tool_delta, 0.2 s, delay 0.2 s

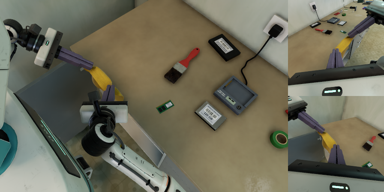R -102 629 347, -1 55 83, 100 0 2, 2. L -189 628 445, 83 55 -9, -11 0 -99, 2. Camera 1640, 2 89 46, 100 -2 0

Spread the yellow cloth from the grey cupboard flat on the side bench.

R594537494499502501498 L584448482500501499499
